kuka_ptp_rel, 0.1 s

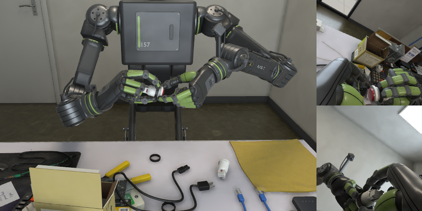R joints 31 15 -16 83 -50 64 112, 496 -21 240, 0 97 -22, 17 22 96, 27, tips 15 26 124, 24 68 125, 7 68 125, -10 40 64, -21 39 58. L joints 53 41 -51 111 71 -44 90, 498 2 236, -12 -95 -29, -96 4 28, 15, tips 15 -25 124, 15 -66 125, 7 -45 63, -10 -43 56, -22 -42 51. Torso joints 354. Camera 1144 -31 499, -91 3 -42, 3 100 1

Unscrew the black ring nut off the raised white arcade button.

R: PTP_REL {A1 2.03, A2 -0.75, A3 -0.01, A4 -3.17, A5 0.54, A6 4.65, A7 -5.59}
R: GRIP(11.5)
R: SET_thumb({thumb_x 0.3, thumb_y 2.4, thumb_z -1.1})
R: SET_index({index_x 0.0, index_y -0.9, index_z 0.0})
R: SET_middle({middle_x -0.5, middle_y -1.2, middle_z -0.7})
R: SET_ring({ring_x 0.0, ring_y -0.1, ring_z -1.2})
R: SET_little({little_x 0.2, little_y 0.0, little_z -0.9})
L: PTP_REL {A1 1.59, A2 -1.13, A3 -0.04, A4 -3.06, A5 5.14, A6 -3.99, A7 -0.01}
L: GRIP(0.2)
